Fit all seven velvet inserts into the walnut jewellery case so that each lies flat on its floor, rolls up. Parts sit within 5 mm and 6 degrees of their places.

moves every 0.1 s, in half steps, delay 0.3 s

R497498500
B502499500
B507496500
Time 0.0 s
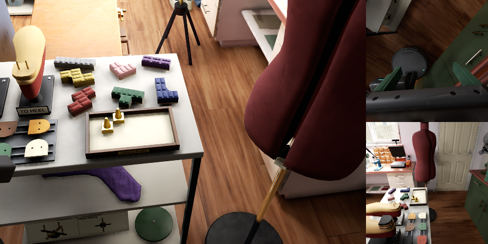C546 R440621294500600500578500438110e353535282

B515492500
B523487500
R503502503 B529483500
B535479500
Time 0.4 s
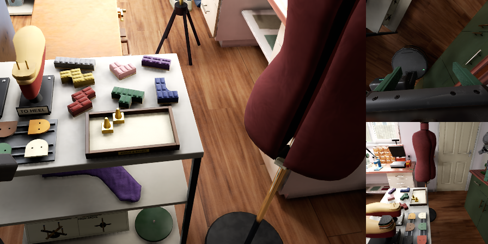C546 R441621294500600500578500438110e354535282

B541476500
B547474500
B551471500
B554469499
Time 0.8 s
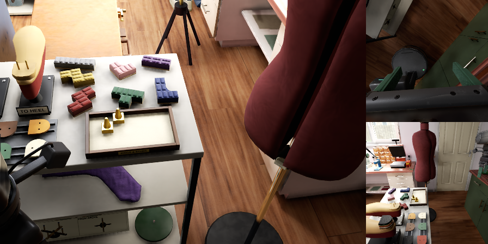C546 R457621300500600500578500438110e367535287

B557467499
B560466500
B561465500
B560465500
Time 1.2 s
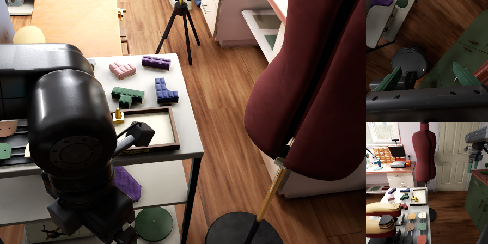C546 R481621310500600500578500438110e390535297

B559466500
B558467500
B556468500
B552470500
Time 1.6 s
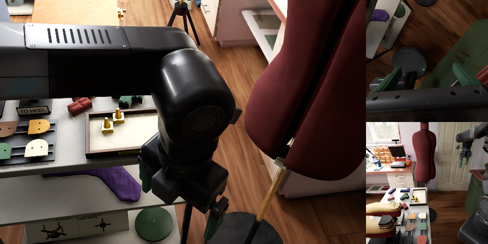C546 R510621321500600500578500438110e419535308

B548473500
B543476499
B538479499
B531482500
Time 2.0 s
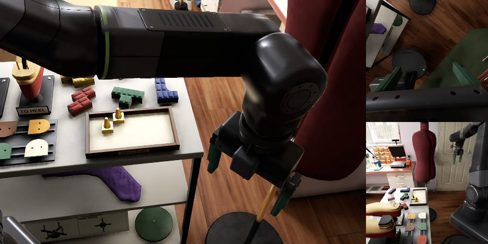C546 R536622332500600500578500438110e445535318

B525485500
B518490500
B510494500
hold
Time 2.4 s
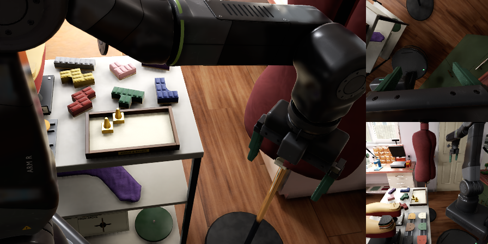C546 R552622338500600500578500437110e463535326

hold
hold
hold
R493500512500498500466
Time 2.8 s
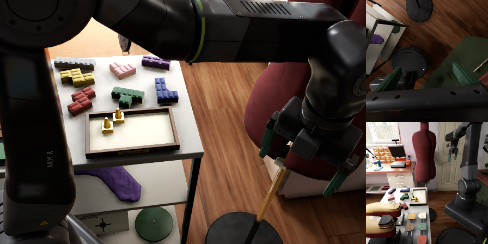C546 R556621340500600500578500437110e469535328

R482498524500494500500
R470498545500488500500
R458500564500484500500
R449502577500480500500
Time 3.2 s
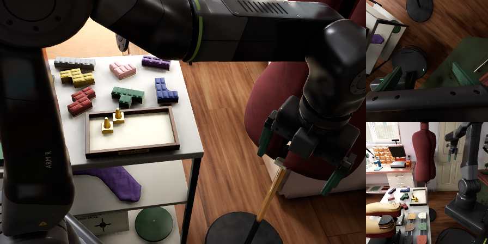C546 R555621341500600500579500438110e468535328

R447504583500478500500
R446510585500478500500
R447514586502478501500
R446520585502478501500
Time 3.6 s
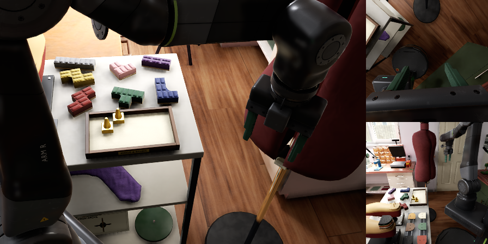C546 R546622356500600500586500449076e463534329

R447526586503480500500
R447530586503480500500
R447534583500478500500
R447538583500478500500
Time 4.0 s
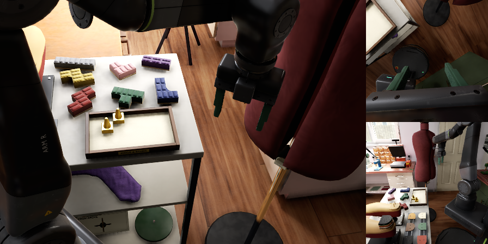C546 R535626375500600499593500464076e460534332

R447540586502478501500
R447542586502478501500
R448542585502478501500
R447542583502478501500
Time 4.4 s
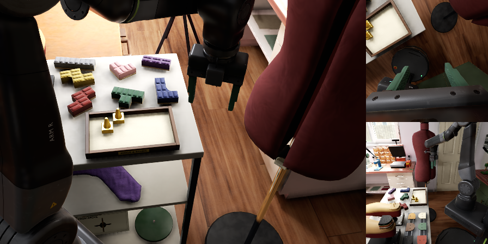C546 R523633393500600499598499480076e460535338

R447540583502478501500
R447540583501480498500
R448540585501480498500
R447542583502478501500
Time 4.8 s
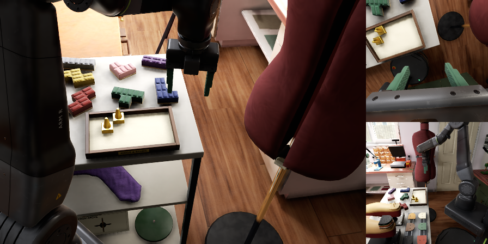C546 R512643412500600499600500497076e461537349

R448542585502478501500
R448540582502478501500
R448540582502478501500
R447540583502478501500
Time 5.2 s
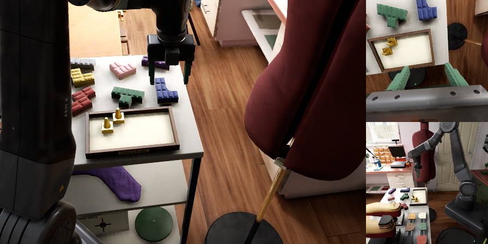C546 R500652431500600499599500513076e461542363

R448540585500480500500
R448540582501480498500
R448540582503478500500
R448536582502478501500
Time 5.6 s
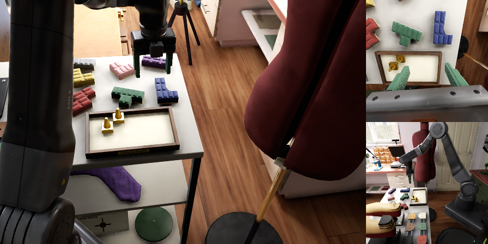C546 R489661450500600499596500529076e458550378

R450534583502478501500
R448528582502478501500
R448524582502480501500
R452518577503480500500
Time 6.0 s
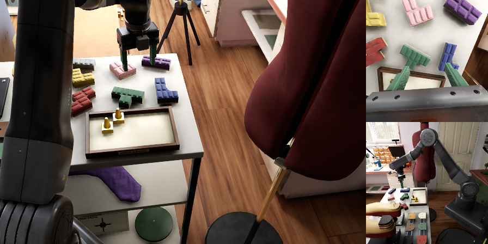C546 R479669466500600499591500542076e454560393

R458514569501482498500
R469508550500486500500
R480504530502492501500
R491498511
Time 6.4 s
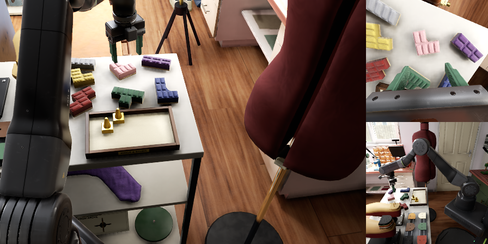C546 R467675487500600500582500558076e449573405

R497498500
hold
hold
hold
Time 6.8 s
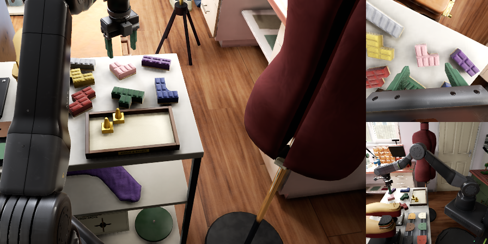C546 R463677493500600500579500562076e446580410

hold
R501496496
hold
R501496496
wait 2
R505506497500498500500
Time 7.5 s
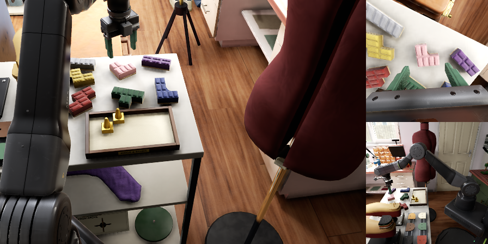C546 R463676492500600500579500562076e446579409

R510516498
R508530496
R503538497
R500532497
R500522497
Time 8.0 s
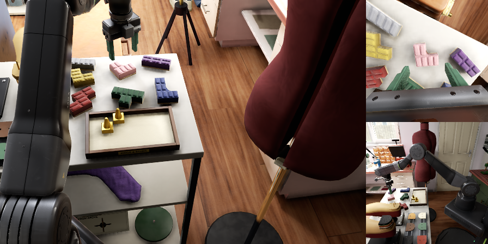C546 R464678492500600500578500562076e447580410

hold
R500500497
hold
hold
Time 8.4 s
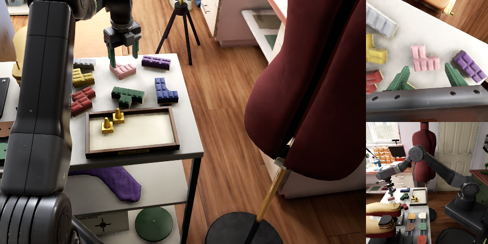C546 R464686492500600500578500562076e447583412

R498512499
R498526499
R498530499
R500526497
R501518496
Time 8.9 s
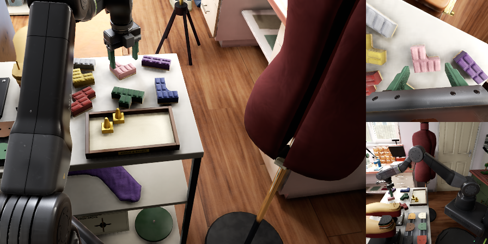C546 R464687492500600500578500562076e447584412

R501510498
R501504498
hold
hold
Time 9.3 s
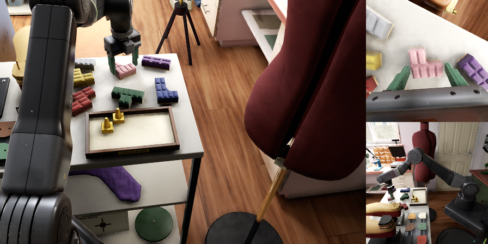C546 R464693492500600500578500563076e447587414

hold
R500498497500500500497
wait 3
R501496498500500500497
hold
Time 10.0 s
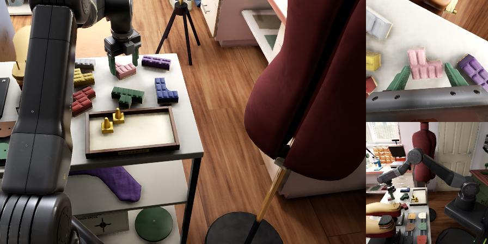C546 R464694492500600500578500562076e447587414

R500498497500500500497
hold
R500498497500500500497
hold
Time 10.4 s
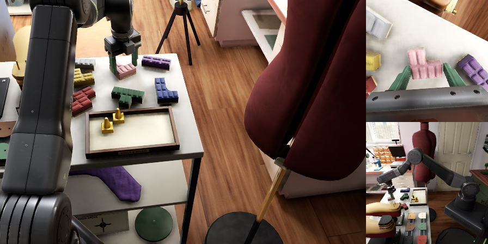C546 R464693492500600500578500563067e447587414

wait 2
R500490497
R500474497500502500500
R497454487502512501500
R493434471502530501500
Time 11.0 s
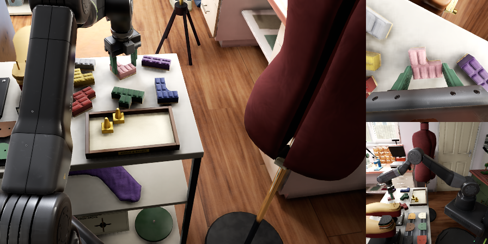C546 R464694492500600500578500562064e447587414

R489436450500548500500
R487460435498566499500
R483484426500576500500
R483494424500578500500
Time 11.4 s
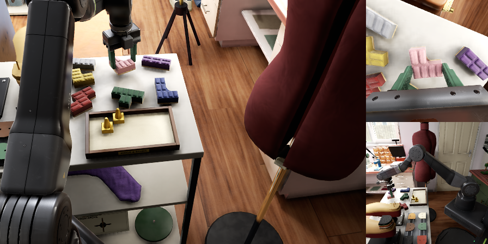C546 R463685490499600500584500553064e447580410

R483496424500580500500
R483498424500580500500
R483498424500580500500
R483498424499580502500
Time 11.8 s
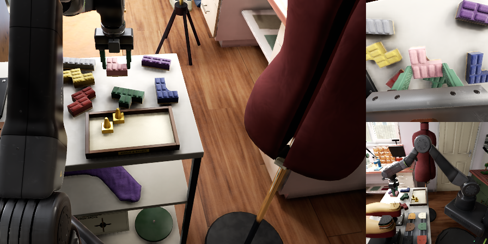C546 R460680475500600500600500503064e445568400

R483498424499580502500
R481498425500580500500
R481498425500578500500
R483498426500576500500
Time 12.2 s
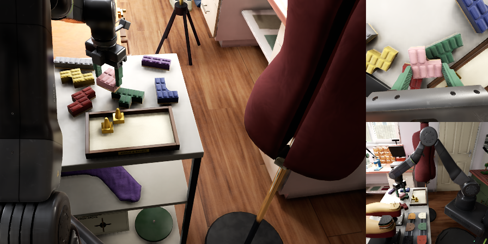C546 R456680458500600500583500445064e443559391

R487498437500564500500
R492498457499544502500
R496498476499524502500
hold
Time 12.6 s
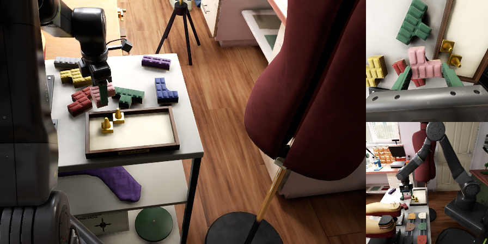C546 R452680443500600501538500408064e441552382

hold
R500500497500500500500
hold
hold
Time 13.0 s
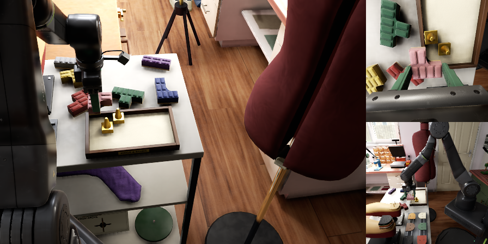C546 R451680437500600500518500402064e440549378

hold
R502508494523498503500
R502518488542496506500
R503518487532498505500
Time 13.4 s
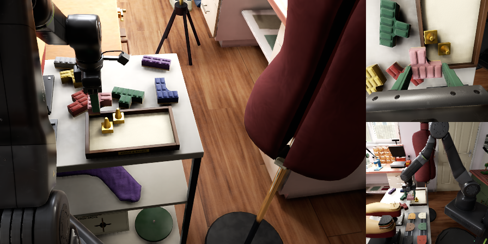C546 R450680436500600500517500402064e440550378

R501520493
R500522497
R498518499
R498510496
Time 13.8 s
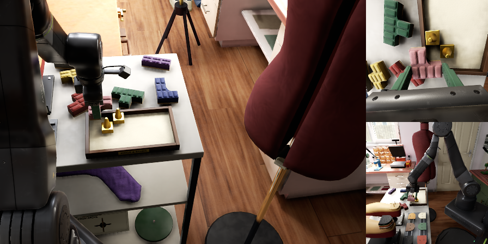C546 R451683435496598520519520404064e441547375

R496504489
R499502479
R504504470501500498497
R504506473500500500509
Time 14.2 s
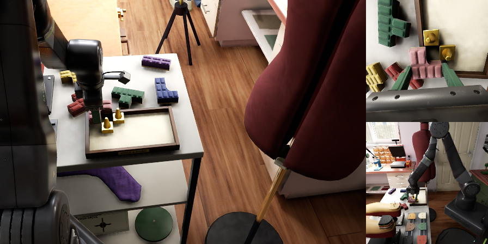C546 R450687435496598520519520404064e440549378

R504506480500500500509
R504502483500508503509
R502500481497514503497
R504498485490510500500
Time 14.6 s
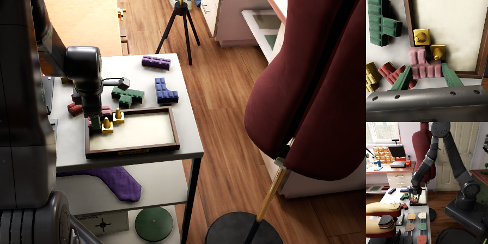C546 R451688430496598520519521404062e440549377

R502498491481504498500
R501500496474502497500
R500502497473500496500
R501506498483500496500
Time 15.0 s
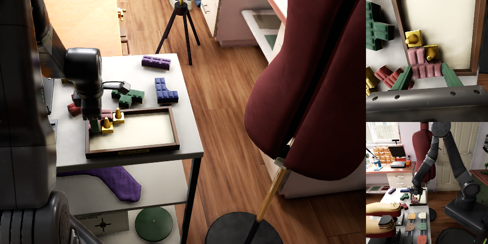C546 R451688427497599516512516402060e440548376

R501508498493498499500
R500510497497494500500
R500508500500492500500
R499506502500492500500
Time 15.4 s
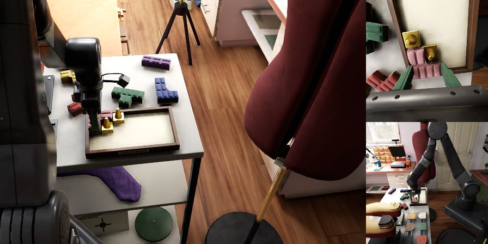C546 R451689427500600500512500401059e440551380

R500504500500492500500
hold
R501500498
hold
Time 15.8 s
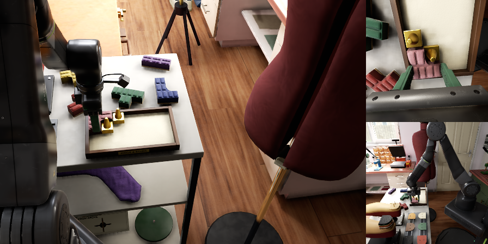C546 R451691427500600500517500401059e439552382

hold
R500500497500500500518
hold
hold
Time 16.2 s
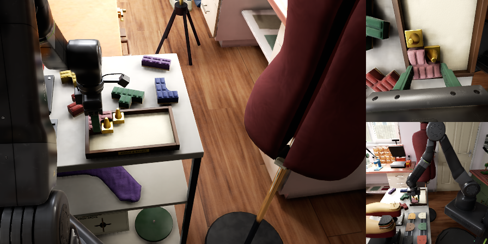C546 R451691428500600500519500402059e439552383

hold
hold
R501498498
R501496498
R501482498
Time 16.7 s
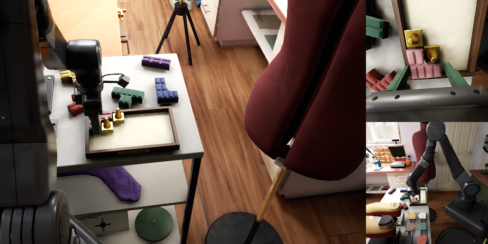C546 R451691427500600500519500402077e439552383

R503468500500498500500
R508460506500492500500
R517462517500484500500
R538476539500464500500
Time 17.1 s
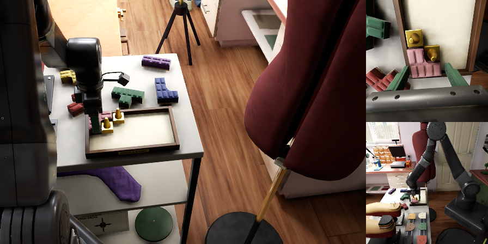C546 R451689428500600500519500402077e439552382

R556492561500444500500
R568500574500432500500
R573500581500428500500
R576498584500426500500
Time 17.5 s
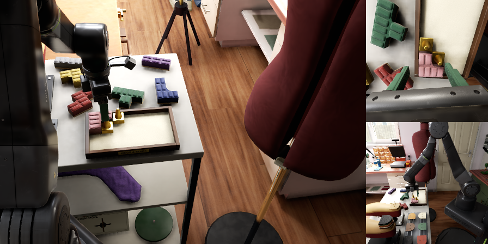C546 R457683434500600500539500408077e442550379

R576500584502424501500
R576504581503424500500
R576506581501424498500
R572508580501426498500
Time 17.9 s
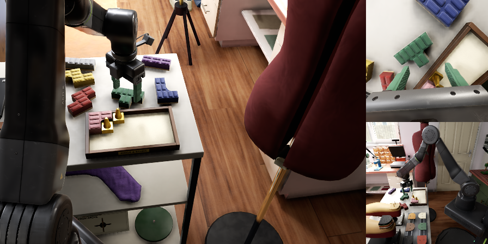C546 R473683452500600499581500441077e450557389

R567512573501432498500
R551510555501450498500
R532504534502468501500
R514500514502484501500
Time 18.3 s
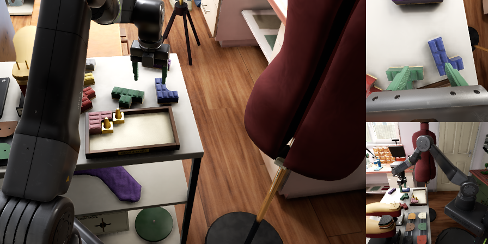C546 R489685470500600500600500494077e459569400

hold
hold
hold
hold
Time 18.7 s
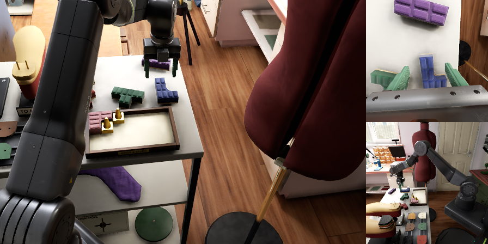C546 R495686477499600500599501515077e464577406

hold
R501510496500500500466
R501522496
R501528498
R501524498
R500518497
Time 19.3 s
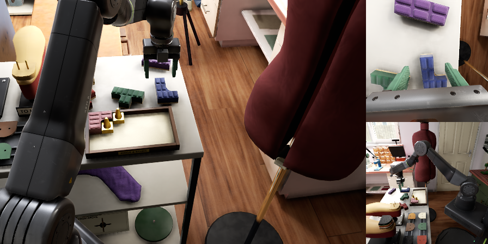C546 R495687477500600500599500515077e464577406

R500512497
hold
hold
hold
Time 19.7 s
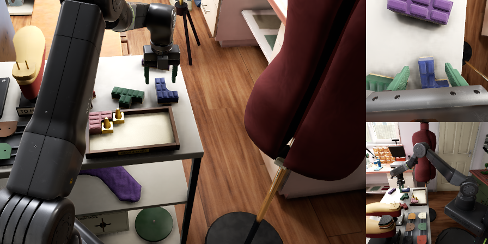C546 R495693477500600500599500515077e464580408

hold
hold
hold
R500498497500500500497
R500498497500500500496
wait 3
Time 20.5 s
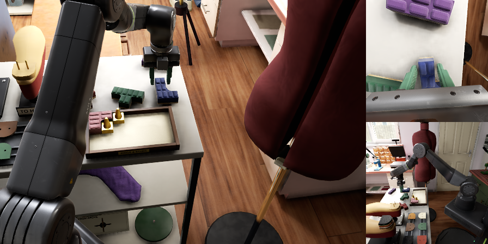C546 R495694477500600500599500515043e464581408

R501498498501500498497
hold
R500498497500500500497
hold
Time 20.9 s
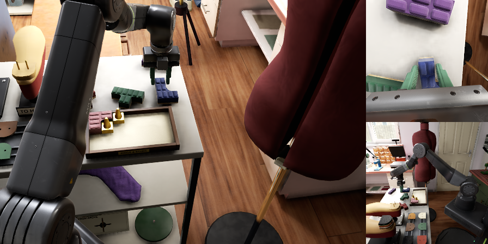C546 R495694477500600500599500515036e464581408

R500498497500500500497
hold
hold
R500490497
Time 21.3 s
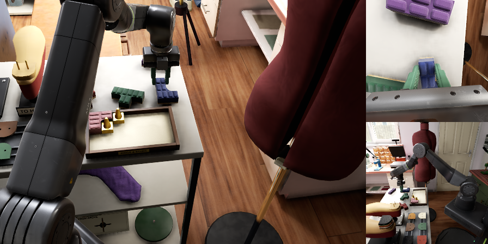C546 R495694477500600500599500515033e464581408

R500476497
R501456493500504500500
R500436487500510500500
R498438467500524500500
R493458442500546500500
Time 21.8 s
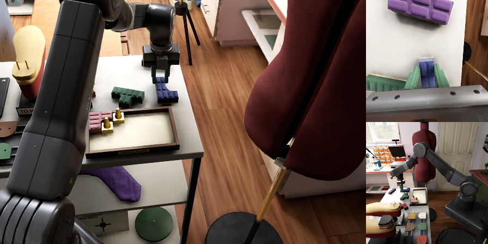C546 R495691477500600500599500515030e464579407

R491480423500562500500
R492492413500572500500
R493498408500576500500
R492498406500578500500
